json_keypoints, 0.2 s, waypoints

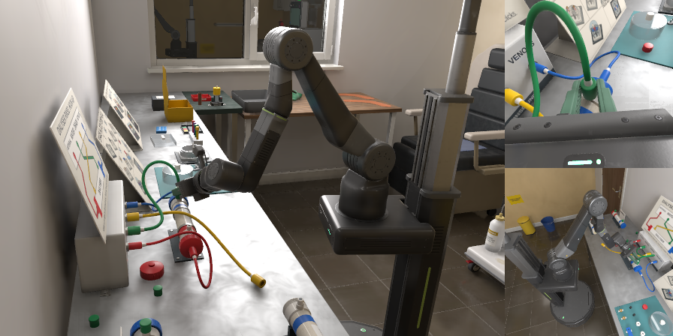R 626 16 128, 59 -64 -49, -74 -68 0, 22. Base. Camera 489 1223 663, -6 -93 -36, -100 5 3
{"arm": {"points": [555.1, 93.3, 187.1, 641.3, 30.7, 128.0, 610.1, 2.0, 128.1]}, "base": [0.0, 0.0, 0.000]}

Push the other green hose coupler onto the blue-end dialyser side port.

{"arm": {"points": [555.9, 93.6, 186.4, 648.9, 36.8, 128.2, 606.1, -3.0, 128.2]}, "base": [-0.1, -0.1, 0.000]}
